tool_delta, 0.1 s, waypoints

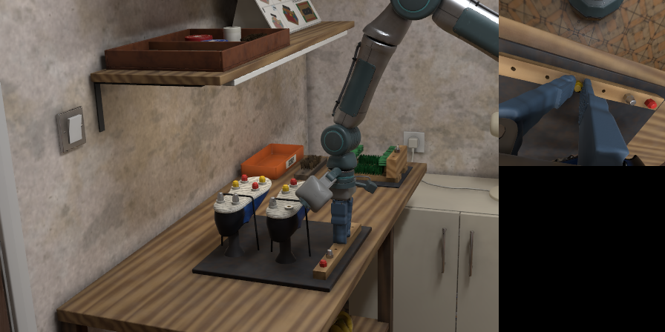R 189 693 1664, -2 100 -6, -39 -6 -92, 12. Camera 1557, -1 29 96, 100 5 0

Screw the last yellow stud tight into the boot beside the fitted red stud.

R499501481500501500497
